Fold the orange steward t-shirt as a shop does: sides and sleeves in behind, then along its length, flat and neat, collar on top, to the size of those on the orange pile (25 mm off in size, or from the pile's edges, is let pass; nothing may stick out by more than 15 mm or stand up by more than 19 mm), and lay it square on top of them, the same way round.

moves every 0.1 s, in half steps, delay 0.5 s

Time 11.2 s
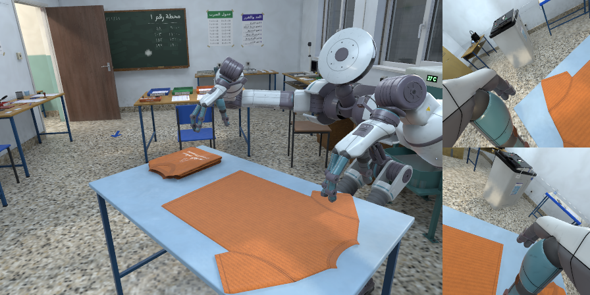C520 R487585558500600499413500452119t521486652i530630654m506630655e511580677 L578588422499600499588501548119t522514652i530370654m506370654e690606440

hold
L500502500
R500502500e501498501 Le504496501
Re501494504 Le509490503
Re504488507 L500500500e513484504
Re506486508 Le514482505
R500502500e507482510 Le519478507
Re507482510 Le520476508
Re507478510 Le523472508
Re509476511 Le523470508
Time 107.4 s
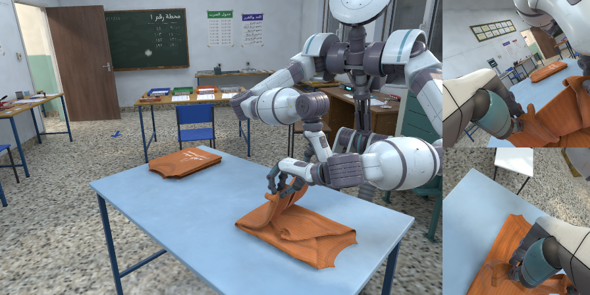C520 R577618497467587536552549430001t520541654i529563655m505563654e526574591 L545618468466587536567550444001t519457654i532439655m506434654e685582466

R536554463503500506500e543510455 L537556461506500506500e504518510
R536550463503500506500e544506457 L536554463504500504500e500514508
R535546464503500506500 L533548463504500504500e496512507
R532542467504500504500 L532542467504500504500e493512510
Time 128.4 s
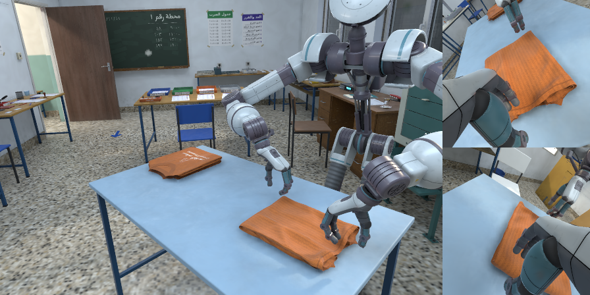C520 R552643525497600504564505423052t522522653i530594655m506594654e514584652 L588644444513599490575483435055t521480653i530405654m506404654e702566459

R504508496496500496500 L418500557t500503500i500498500e431512508
R503504494496500496500 L419498555e430510513
R503508494496500496500 L419500555500502503500e430510516
R501508496496500496500 L421506560e430512518
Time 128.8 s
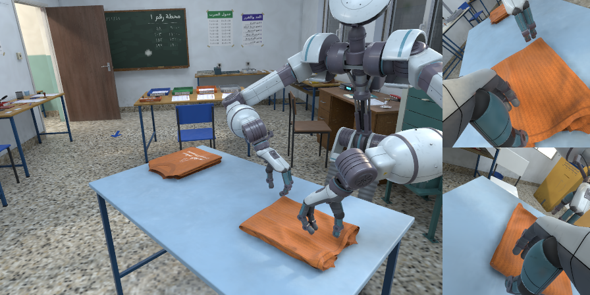C520 R553644523500600500564500423047t522525653i530591655m506593654e515585653 L569641455513599490574484435045t522474653i530409654m506407654e689568460

R504508496494500494500 L421510560e428514520
R501506496493500496500 L422512561e428514523
R503508497494500497500 L425516561e428514525
R501504496494500497500 L428518561500502503500e431514528
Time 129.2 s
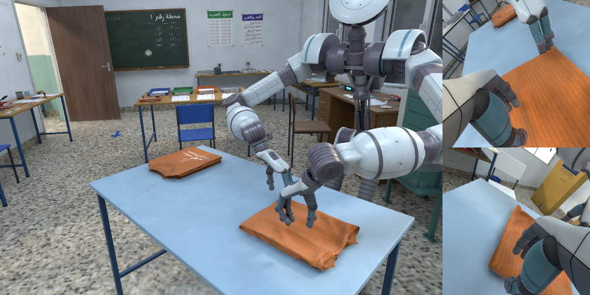C520 R553645522503600497564496423050t521523653i530593654m506593655e516587653 L555640465513599490574484435049t522476653i530408655m506407654e674570462

R504504496496500496500 L435516554e437512528
R503506497496500496500 L443516548e447512527
R503504497 L457514536e458510521
R501504499 L468512528e471508516
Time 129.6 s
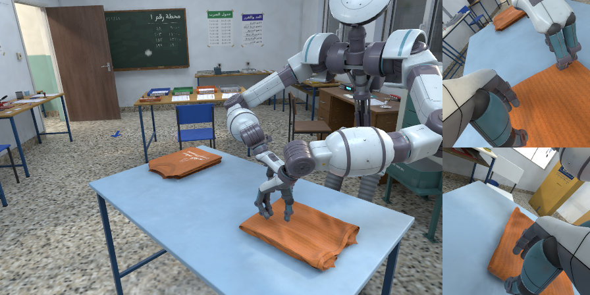C520 R554647521506600493563491423050t521523653i530593654m506593655e517589655 L537643479512599491574485434049t522477653i530407655m506407654e659573467

R500500497499500499500 L481506517
L490502510501500501500
R500500500 L496502504
hold
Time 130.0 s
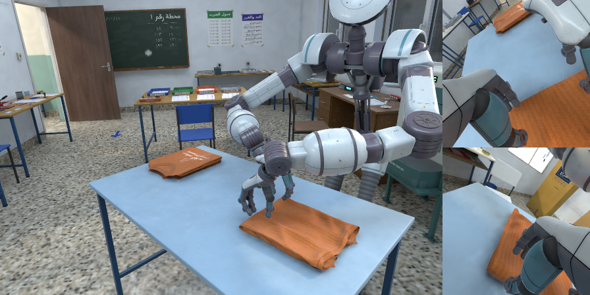C520 R554647520508599490563487424050t521523653i530593654m506593655e518590655 L526646488511599491573486433049t522477653i530407655m506407654e648575472

hold
hold
R500502500 L501502499
R500506500 L501506499
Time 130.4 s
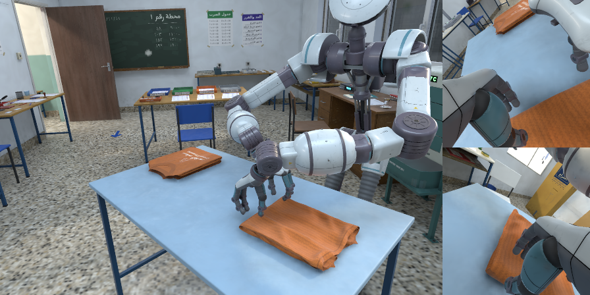C520 R555648520509599489563486424050t521523653i530593654m506593655e518590655 L522647491511599491573486433049t522477653i530407655m506407654e645576474

R501512499 L501512499
R501518499 L500518500
R500522500 L500524500
R499526501 L501526501
R501528501 L501528501
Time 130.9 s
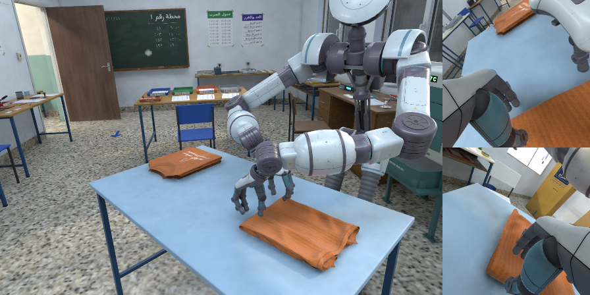C520 R555648520509599489563486424050t521523653i530593654m506593655e518590655 L522647491510599491573486433049t522477653i530407655m506407654e645576474

R503526500 L500526500
R500524500 L500526500
R499520499 L500520500
R500516500 L500516500
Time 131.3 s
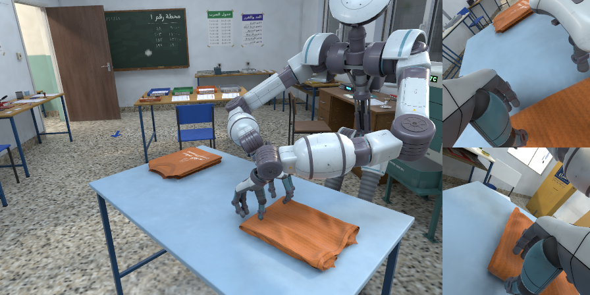C520 R555653520509599490563486424050t521523653i530593654m506593655e519592655 L523652491511599491573486433049t522477653i530407655m506407654e645578475

R501510499 L500510500
R501508499 L500508500
L500508500
hold
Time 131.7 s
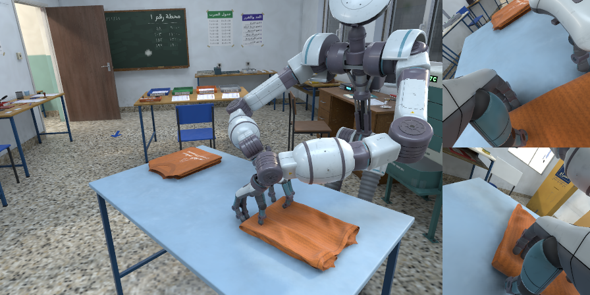C520 R555657520509599490563486424050t521523653i530593654m506593655e521594655 L523657491511599491573486433049t522477653i530407655m506407654e645580476

R500506500i500501500 Li501498500
Lt500500501
Rt500501500 L501506499i501498501
Li500497501
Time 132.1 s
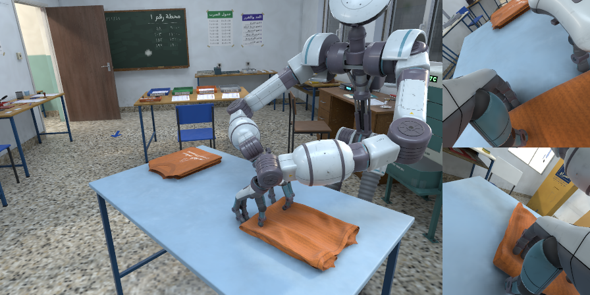C520 R555658520509599490563486424050t521522653i530592654m506593655e521595655 L522658491510599492573487433049t522477653i529408654m506407654e644581477

R500504500
Lt499500500
hold
L501504499
Rt501501500i501500501 Li500496501
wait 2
L500506500
Ri500501500 Lt500500499
Li501496500
Rt500503500i499495500m500497500 Lt500496500i500503500m500502500
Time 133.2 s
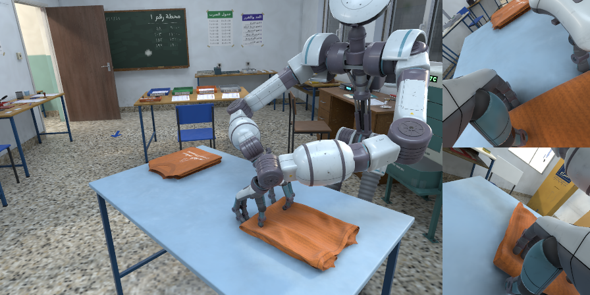C520 R555658520509599490563487424050t521523653i530593655m506593655e521595655 L523658491510599492573487433049t521477654i530407655m506407654e645581477

R501504499499500499500t500505500i499493499m500495500 L501506499499500499500i500505500m500505500
R504504496t500505500i500493499m500495500 L504506496497500497500t500496500
R503504494t500505500i500493500m500495500 L506504494t500495500i500506500m500505500
R503504494499500499500t500504500i500495500m500495500 L507504493497500497500t500495500i500506500m500505500
R503504494497500497500t500504500i500495500m500495500 L506504494497500497500i500506500m500505500
R504504496t500504500i500493500m500495500 L506504494t500496500i500506500m500505500
R504504496t500505500m500495500 L504504496497502497500t500495500i500506500m500505500
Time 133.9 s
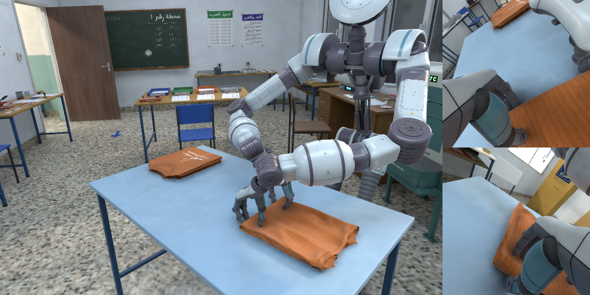C520 R555658520509599489563486424042t521526653i530587655m506589655e521595655 L523658491510599491573486433043t521474653i530411655m506411654e645581477

R504504496499500499500t500505500i500494500m500495500 L506504494t500495500i500506500m500505500
R503504494t500505500i500493500m500495500 L506504494497500497500t500495500i500506500m500505500
R501504496499500499500t500505500i500493500m500495500 L506506494t500495500i500507500m500505500
R503506494t500506500i500492499m500494500 L507506496497500497500t500494500i500507500m500505500
